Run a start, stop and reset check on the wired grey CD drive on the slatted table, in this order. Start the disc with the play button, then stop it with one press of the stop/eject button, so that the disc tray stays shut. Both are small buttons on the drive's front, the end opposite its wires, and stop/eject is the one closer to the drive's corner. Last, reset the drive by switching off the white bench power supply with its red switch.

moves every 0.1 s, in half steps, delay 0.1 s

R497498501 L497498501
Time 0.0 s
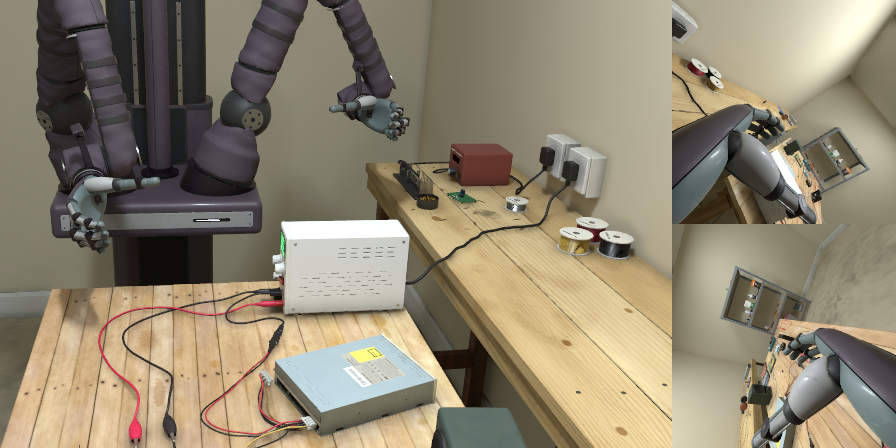C522 R420609540584487448454532417114t515476637i521609641m504609641r487610636l472611618e375525617 L517591644459495409409498541114t515524637i521391641m504391641r487390636l472389618e482518683

Lt508495502i500496499m500499500
Lt538472503i502482494m500491500r500495499l500499500
Lt566435490i503471487m500467495r498482496l497494496
R499500502 Lt562403466i505460475m500458490r497466489l494487491
Lt519392447i504474482m500454478r495462483l489479483
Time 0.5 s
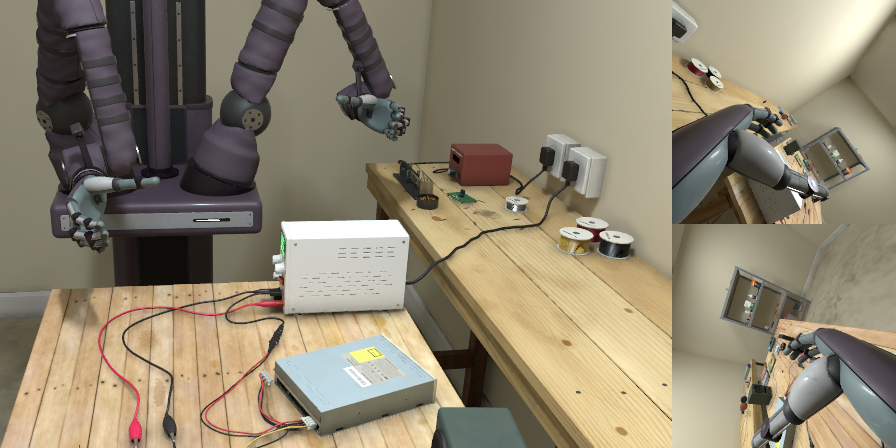C522 R420609540584487448454532418114t515476637i521609641m504609641r487610636l472611618e375525617 L517591644459495409409498541107t554498640i523374635m504378641r487383635l472389618e481518683

Lt483419455i502487490m500474484r496473483l489479481
Li501491491m500486489r498486489l493490490
Lt484487495i501495496r499493493l497496495
Lt491502506i502507507m500535522r501511509l500502501
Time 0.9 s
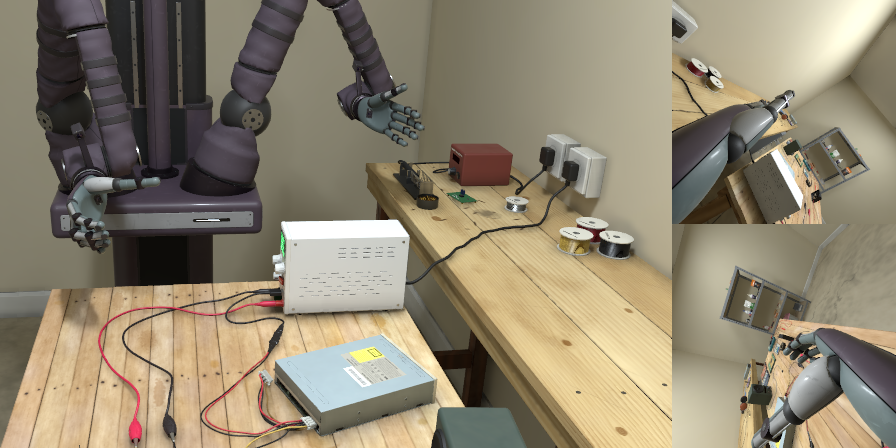C522 R420609540584487448454532418114t515476637i521609641m504609641r487610636l472611618e375525617 L517591644459495409409498541033t570387585i526346616m504333620r482344616l460370603e481518683

Lt490512515i503523520m501605518r504574525l503531515
Lt482520517i502531523m502632467r508623490l512582504
Lt475520513i501526517m501595429r508609438l518596461
Lt478512506i500517509r505553423l513562437
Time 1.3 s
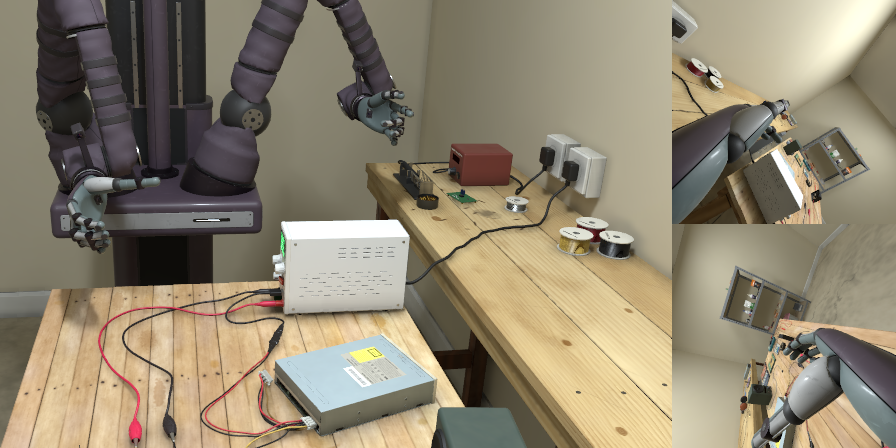C522 R420609540584487448454532418114t515476637i521609641m504609641r487610636l472611618e375525617 L517591644459495409409498541000t555396599i529363631m505436636r487418638l464408621e481518683

Lt489507502i500510504m500503474l507518452
Lm500500492
Lt500504501m500498493l501499494
Rt508505502i500504499m500501500 Lt500503500
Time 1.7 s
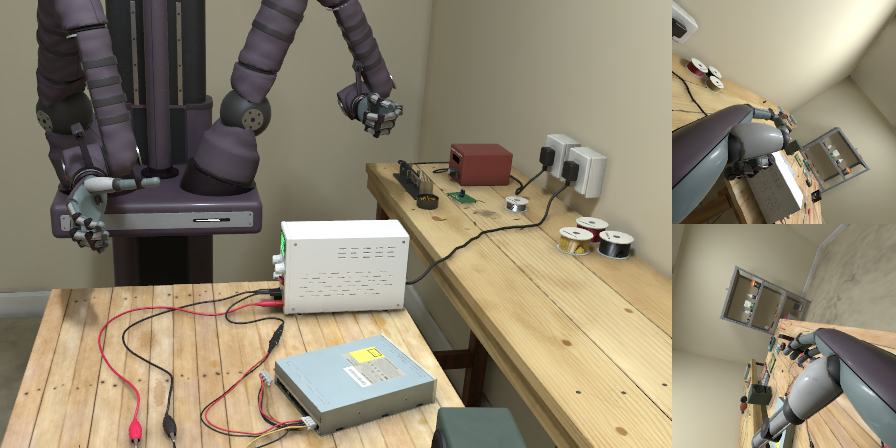C522 R420609540584487448454532418114t515476637i521609641m504609641r487610636l472611618e375525617 L517591644459495409409498541000t535409605i529382640m505470572r492471561l478471561e481518683

Rt538528503i502518494m500509500r500505499l500501500 Ll500499496
Rt566565490i503529487m500533495r498518496l497506496
Rt562597466i505540475m500542490r497534489l494513491
Rt519608447i504526482m500546478r495538483l489521483
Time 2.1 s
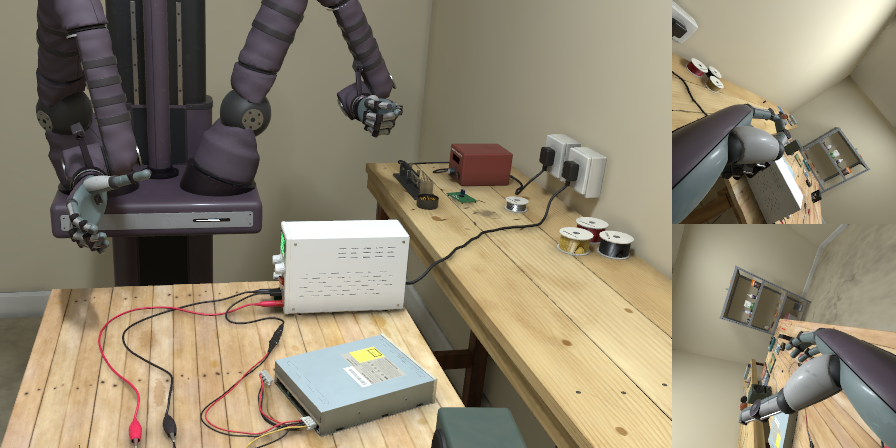C522 R420609540584487448454532418107t554502640i523626635m504622641r487617635l472611618e375525617 L517591644459495409409498541000t535412605i529383640m505468567r492471561l479470556e481518683

Rt483581455i502513490m500525484r496527483l489521481
Ri501509491m500514489r498514489l493510490
Rt484513495i501505496m500503497r499507493l497504495
Rt491498506i502493507m500465522r501489509l500498501
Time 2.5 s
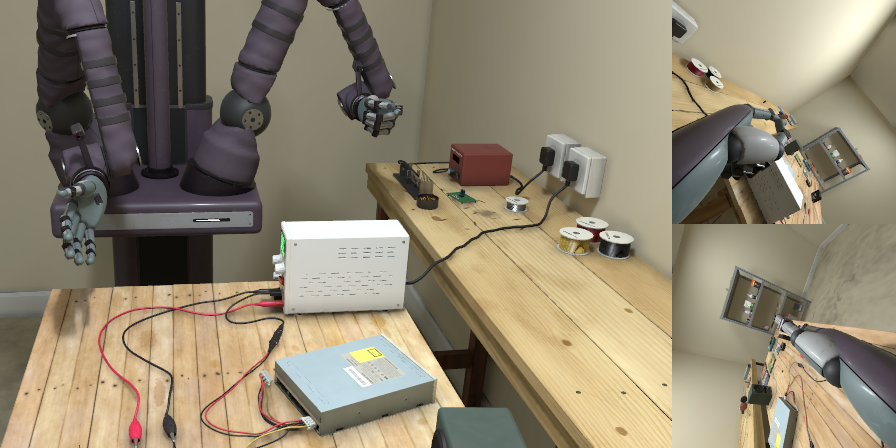C522 R420609540584487448454532418032t570613585i526654616m504666621r482656616l460630603e375525617 L517591644459495409409498541000t535412605i529383640m505468567r492471561l479470556e481518683

Rt490488515i503481517m501395518r504426525l503469515
Rt481481518i502466524m502369466r508377490l512418504
Rt471480515i500476515m502405429r508391438l518404461
Rt475488507i501486508r505447423l513438437
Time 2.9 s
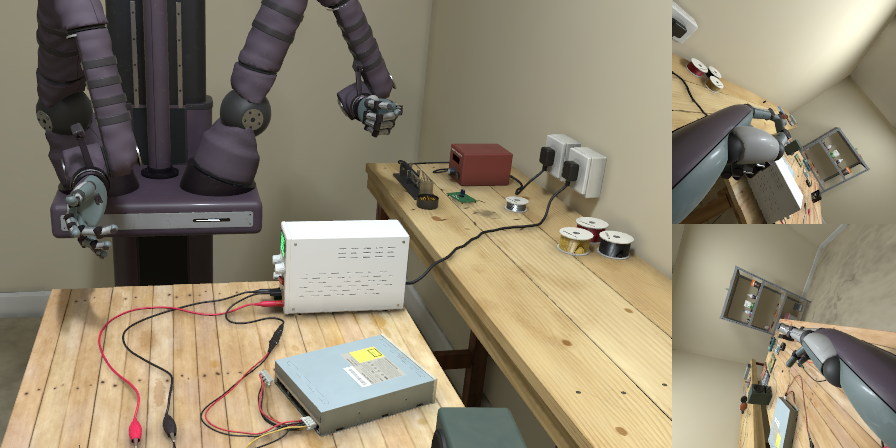C522 R420609540584487448454532417000t560602600i529638629m505564636r487582638l464592621e375525617 L517591644459495409409498541000t535412605i529383640m505468567r492471561l479470556e481518683

Rt484492500i501496503l507483449
Rt493491495i501497502m500500492
Rt503492497i499494503m500502494l501501494
R507500493502498501500t501497500m500502495 L504502483503502499500
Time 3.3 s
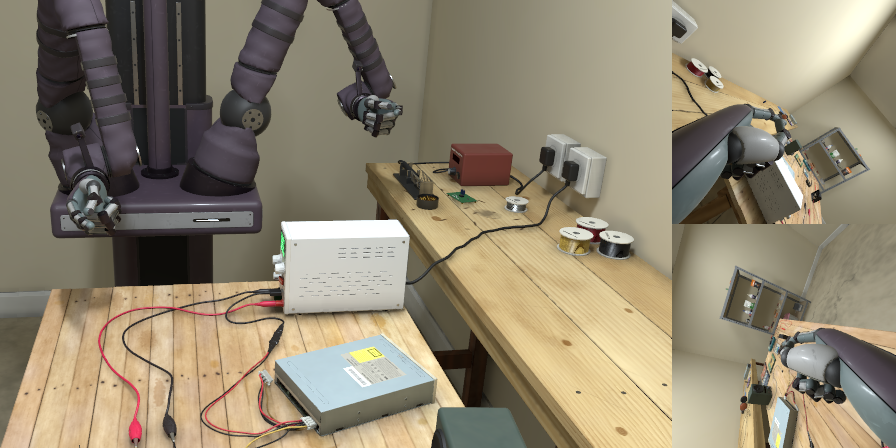C522 R420609540584487448454532418000t534593605i530623638m506529572r492529561l478530558e375525617 L517591644459495409409498541000t535412605i529383640m505468567r492471561l479470556e481518683

R524502480507494505500t501498500i500496501 L513508456508508496500
R542504463513488506500t499499500i500498500 L523514424512514494500
R556504451518484510500t499499500 L531518398517518490500
R563506444523480513500 L537522382522522489500
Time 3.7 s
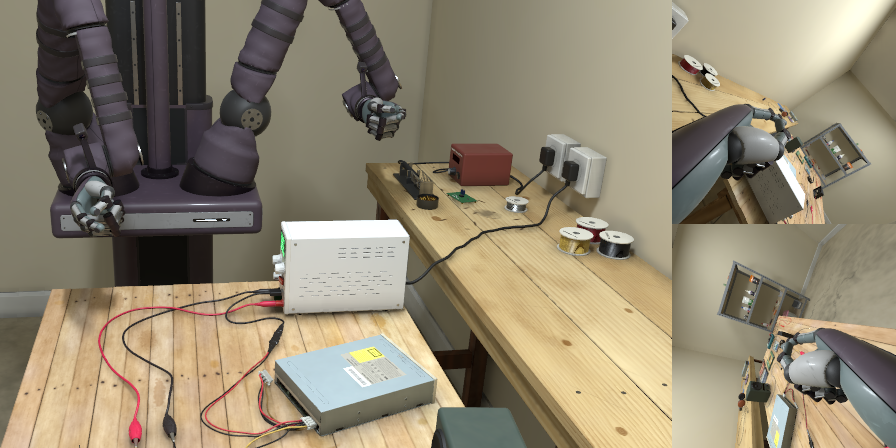C522 R423610537586490450456534417000t535589605i529617640m506531568r492529561l479530556e375525617 L519593638456498410410498544000t535412605i529383640m505468567r492471561l479470556e482518683

R565506441524478514500 L540524375525524488500
R564506442526478515500 L542526371528526488500
R563506444526478515500e501506491 L544526370529526486500
R562506445526476515500e504510483 L544528370530528484500
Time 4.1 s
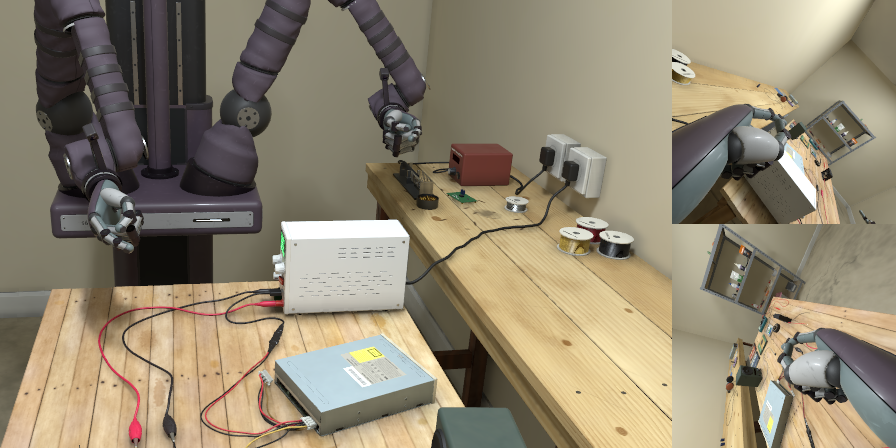C522 R435612528592503460463542417000t534589605i529617640m506531568r492529561l479530556e373525616 L525598618444513418418497556000t535412605i529382640m505468567r492471561l479470556e485519682

R559506446526476515500e501516474 L541530370530530484500
R558508448526476515500 L541532370531530483500
R558510448526478515500 L539534369531530483500
R558512448526478515500 L536536370531530483500
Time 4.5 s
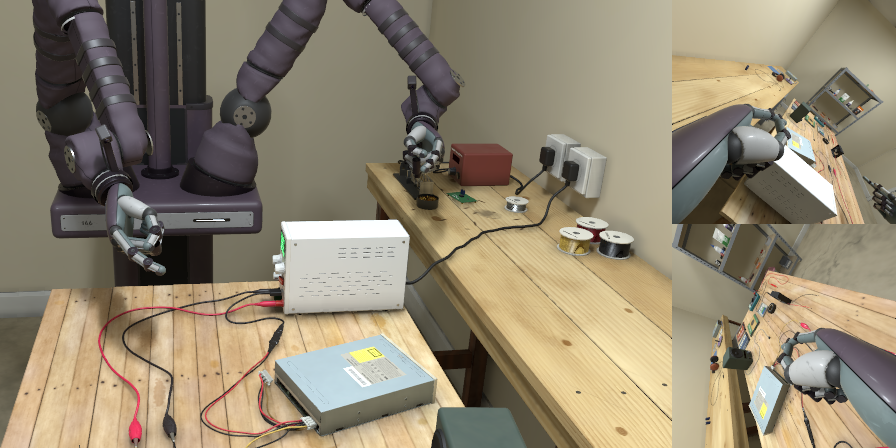C522 R447614519596516475471552420000t534589605i529617640m506531568r492529561l479530556e373528612 L532604597432531434429492570000t535412605i529382640m505468567r492471561l479470556e496524680

R558514448526478515500 L534540370531530483500
R560518449526476515500 L531546371531528483500
R561520447526478515500 L528552371531528483500e571574418
R562522445524478514500 L521560374529528483500e562580402
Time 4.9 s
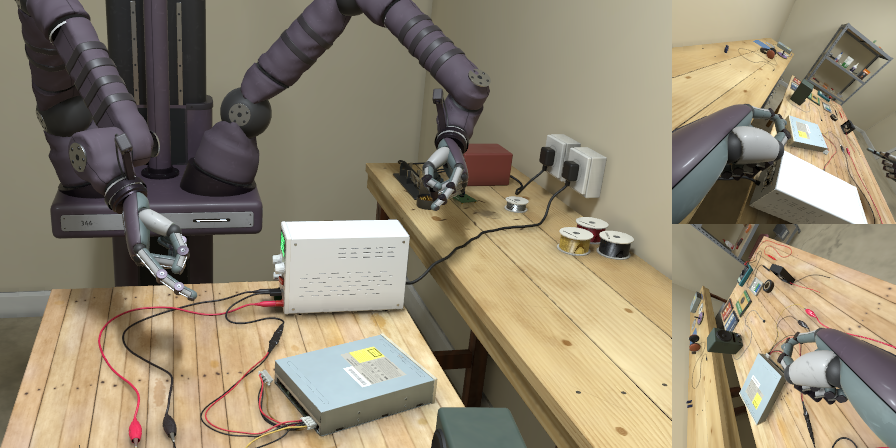C522 R458618511596527492476562425000t534589605i529617640m506531568r492529561l479530556e368535600 L538612576424547455442484580000t535412605i529382640m505468567r492471561l479470556e509534672

R563526447524478514500 L518566379527526485500
R564532449524478514500 L509574385527526485500
R563540454524478514500 L503582390526524487500
R561546464521480512500 L494588403523522487500
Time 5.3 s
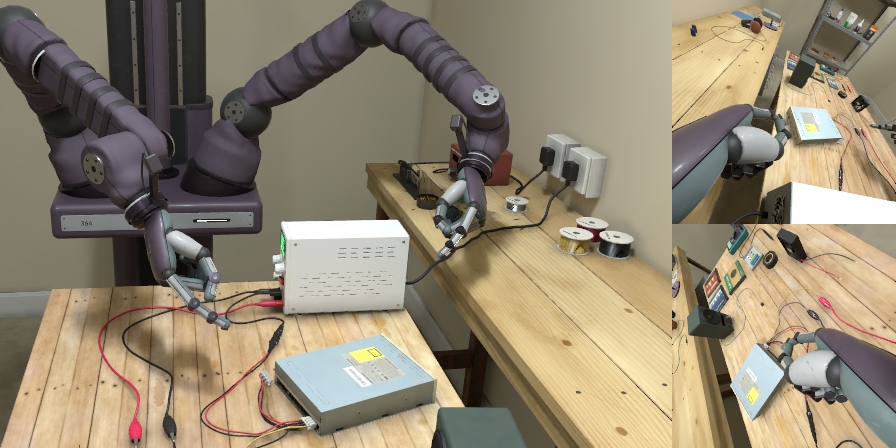C522 R469623503593536509479570432000t534589605i529617640m506531568r492529561l479530556e364554584 L542624556423559476454475585000t535412605i529382640m505468567r492471561l479470556e519548654

R554550474520482509500 L488592419521520488500
R545552485514488507500 L483588437516516491500
R536550493509492504500 L479582454
R526546501 L477572470
